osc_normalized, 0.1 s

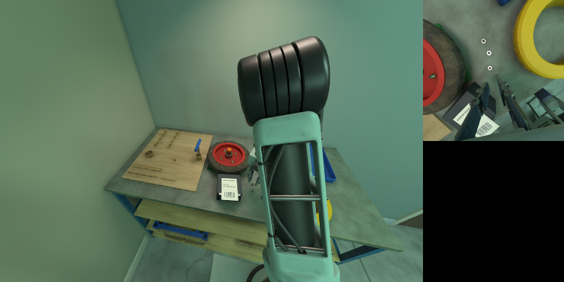R 435 22 993, 1 0 -100, -41 -91 -1, 25. Base. Camera 3 151 1593, 74 14 -65, 19 -98 0

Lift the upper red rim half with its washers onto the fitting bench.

[0.060, 0.114, 0.043, 0.002, 0.002, -0.268, 0.64, 0.000, 0.000, 0.000]
